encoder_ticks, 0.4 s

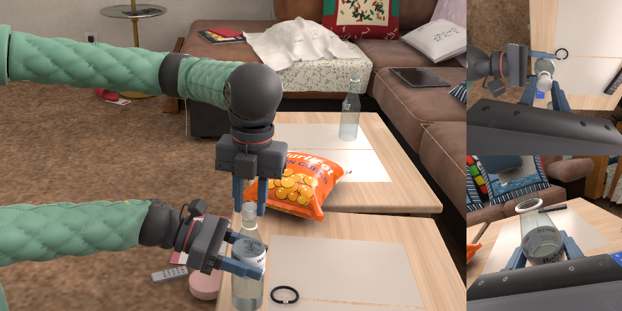R joints 85 -14 -112 73 3 -52 105, 809 501 531, 81 53 -26, 55 -84 0, 59. L joints 67 60 -55 95 79 -105 148, 794 492 647, 0 0 -100, 88 47 0, 29. Torso joints 285. Camera 1263 -28 1106, -62 63 -46, 71 70 1
3011,1887,777,2879,2086,1452,3248,59,2809,2734,1426,3131,2951,852,3732,29,285

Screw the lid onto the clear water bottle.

3011,1887,777,2880,2086,1452,3248,50,2797,2734,1424,3132,2945,864,3730,19,285
